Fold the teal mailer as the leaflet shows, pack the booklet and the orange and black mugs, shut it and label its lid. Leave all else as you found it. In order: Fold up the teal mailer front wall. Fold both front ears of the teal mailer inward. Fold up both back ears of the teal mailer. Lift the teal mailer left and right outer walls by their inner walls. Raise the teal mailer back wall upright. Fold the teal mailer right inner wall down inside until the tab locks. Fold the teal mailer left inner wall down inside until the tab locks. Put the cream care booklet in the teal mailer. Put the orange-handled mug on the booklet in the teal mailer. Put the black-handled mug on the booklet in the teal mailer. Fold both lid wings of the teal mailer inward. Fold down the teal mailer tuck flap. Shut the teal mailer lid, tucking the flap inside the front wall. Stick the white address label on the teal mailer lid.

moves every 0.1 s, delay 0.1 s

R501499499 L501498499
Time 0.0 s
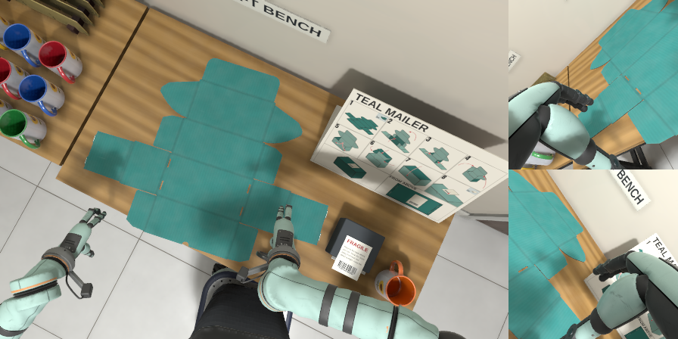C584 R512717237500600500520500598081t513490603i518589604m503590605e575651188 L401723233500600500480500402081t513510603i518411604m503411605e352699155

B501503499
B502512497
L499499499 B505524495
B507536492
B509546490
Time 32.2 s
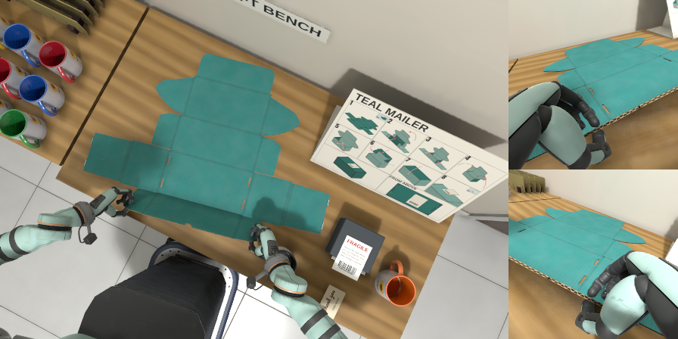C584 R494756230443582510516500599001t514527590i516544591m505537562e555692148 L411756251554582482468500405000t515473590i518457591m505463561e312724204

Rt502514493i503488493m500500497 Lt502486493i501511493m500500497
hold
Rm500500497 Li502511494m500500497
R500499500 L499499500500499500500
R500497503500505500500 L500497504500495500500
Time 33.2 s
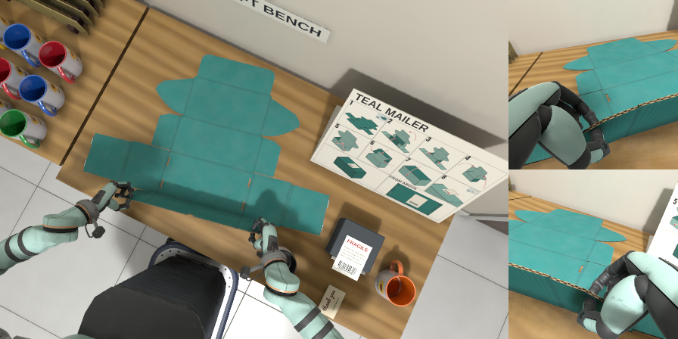C584 R496754236446582520539503592000t514530589i516543591m506537554e554697148 L412753258556582492491497400000t514471589i517458590m505463554e319731204

R498497513485511503500 L508498510485490505500
R497498511483509503500 L507499508484491506500
R496498510482508502500t503510496m500501499 L507499508484492506500
R496498510482508502500 L508499508483492507500
R496498510482508502500 L508499507483492507500
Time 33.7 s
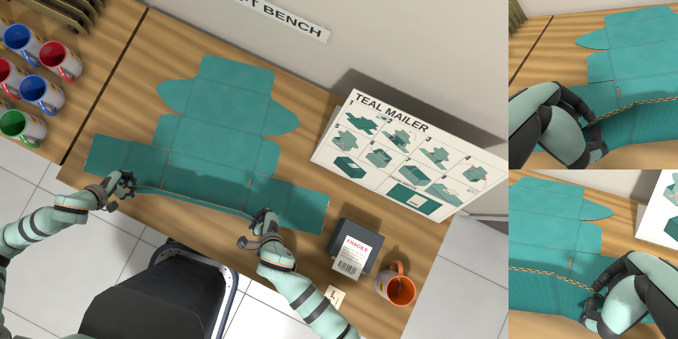C584 R496753242446584506555530578000t513531588i516543591m506537553e553696162 L415753264550584479511470405000t513470588i517458591m505462553e330732217

R495499511482507501500 L508499507484493508500
R496499511482507501500 L508499507484493508500
R496499510482507500500 L508500508484493508500
R496500511482506500500t505512494i503488492 L508501508484493509500t505489495i502511492
R495501511482506499500 L508501508485494510500
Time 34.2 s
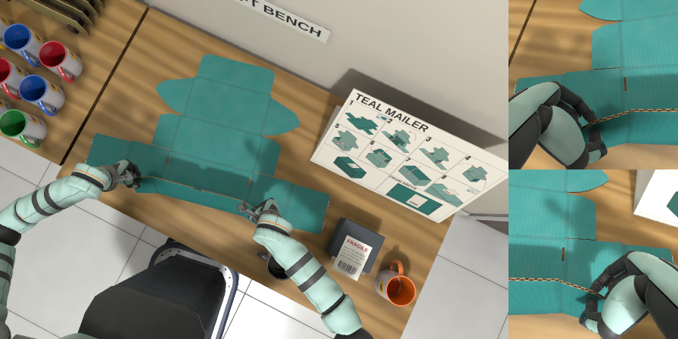C584 R496753248444582486564553556000t512530589i516543591m506538552e548692177 L418753268541582460529446421000t512470589i516457591m505462553e340725233

R495501511481506499500 L508501508485494510500
R495502511481505499500 L509502508484494510500
R495503511481505498500 L509503507484495510500
R495504511481505497500 L509503507485495511500
R495505511482504497500 L508504507485496511500
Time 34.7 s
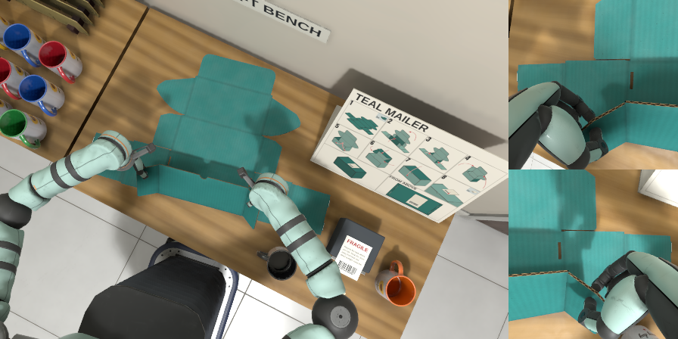C584 R496755253444574464570566527000t514530589i516543591m506538552e538690195 L421755273531574441548434443000t514470589i516457591m505462553e353714245

R495505511482503498500 L508505507486497511500
R495504509485502498500 L507505505488497510500e535484511
R495502506489502498500 L506503503491497507500
R495500503494501499500 L504500501495499503500
R496498501498500500500 L503499498498500501500
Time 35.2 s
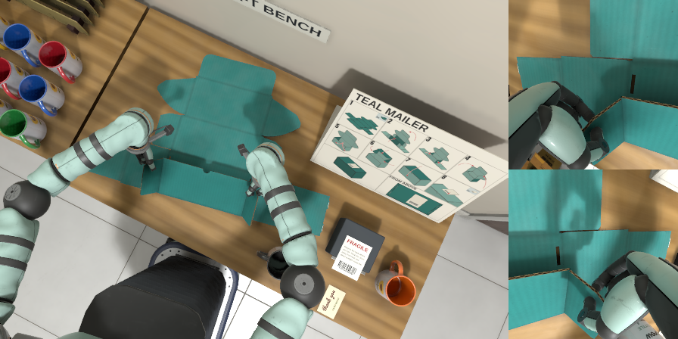C584 R495758258444565448574567504000t514530590i516543591m506538552e521691209 L423758277523564427563433461000t515470589i516457591m505462553e369705252

L502499497
hold
R496498499501499501500 L502499497501500499500
R497497497504499502500 L501498495503501496500
R498495494509498503500 L499496493506502493500
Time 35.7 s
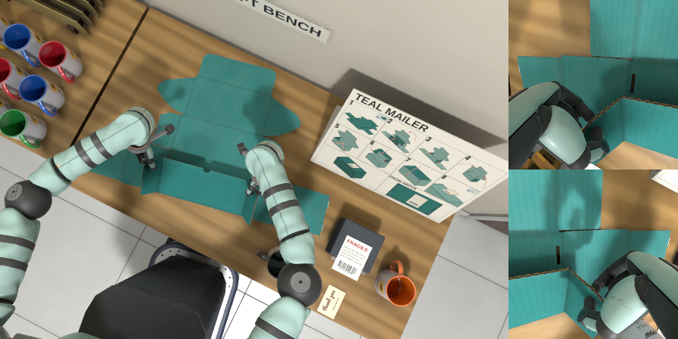C584 R495758258445565448574567505000t514530590i516543591m506538552e520691210 L423758277523565427563433460000t515470589i516457591m505462553e370704252

R499493491513497504500 L496494491510503490500
R499492489516496505500 L495492490512504488500
R499492489517495505500 L495492490513505488500
R500493489517495504500 L494493490513506488500
R500494489517495504500 L494495490513506488500e475520482
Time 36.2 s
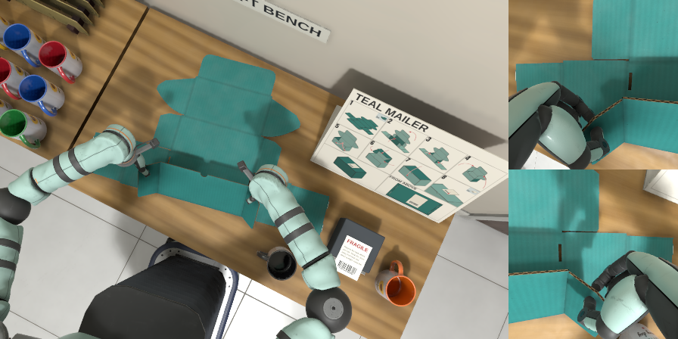C584 R496755254443573463568567528000t514531590i516543591m506538552e535690198 L421755273531574440546433442000t515470589i516458591m505462553e354710248

R501494489517494504500 L494495491513506488500e477521479
R501495489517494503500 L494495491514506489500e479519479
R501496489516494503500 L494496490514507490500
R501497489516493502500 L494497490513507490500
R501497490516493502500 L494497491513507490500t504487494i503512491
